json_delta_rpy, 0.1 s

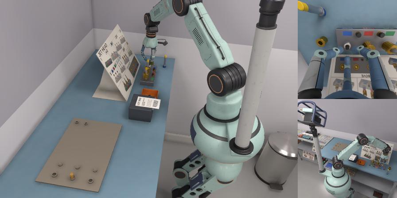R 352 -464 90, 1 -1 -100, 50 87 0, 24, tips 0 -20 147, 17 10 146, -17 10 147. Base. Camera 209 908 807, 7 -80 -60, -99 -13 6

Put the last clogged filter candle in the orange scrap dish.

{"arm": {"position": {"x": 0.2, "y": -0.3, "z": -7.0}}}
